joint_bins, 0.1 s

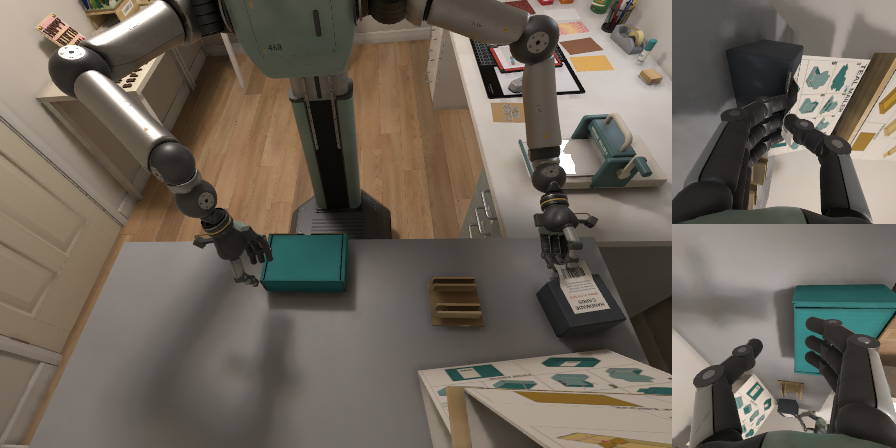R joints 98 29 -112 88 -53 6 -30, 627 -91 961, 18 26 -95, -98 0 -18, 50, tips 0 -35 145, 23 33 147, 0 33 146, -23 33 146. L joints 55 72 -124 64 54 -1 -72, 591 637 899, 98 -1 -22, 22 7 97, 0, tips 0 8 143, 23 -4 146, 0 -6 146, -23 -4 145. Torso joints 789. Base. Camera 981 195 1666, -56 -12 -82, -5 99 -11

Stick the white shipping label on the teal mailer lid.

128 128 128 128 128 128 128 101 128 128 128 128 128 128 128 128 128 128 128 128 143 138 128 140 106 135 123 0 128 128 128 128 129 127 128 128 128 128 128 128 128 128 128 128
